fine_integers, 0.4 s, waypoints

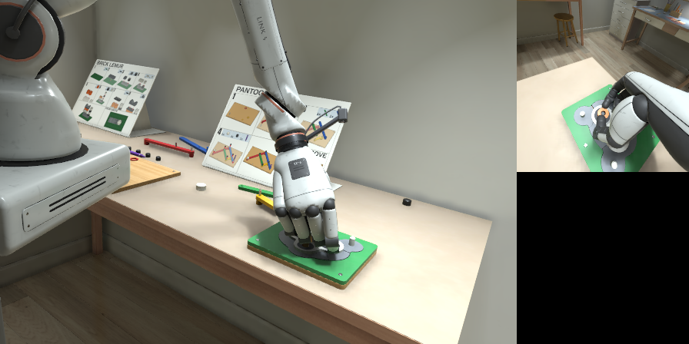R 238 -498 28, 19 -37 -91, -97 -18 -13, 8, tips 25 45 154, 25 87 156, 9 62 96, -14 59 85, -30 57 77. Base. Camera -452 -454 369, 94 15 -30, 19 -98 9
23757,-49753,2823,22227,-19021,5866,824,2466,4511,15444,2508,8719,15631,900,6211,9561,-1381,5881,8550,-3032,5689,7739,0,0,0

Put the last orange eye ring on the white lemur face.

23819,-49733,2616,22229,-19014,5861,687,2416,4561,15444,2536,8533,15551,902,6215,9535,-1394,5888,8482,-2977,5688,7753,-54,-8,0
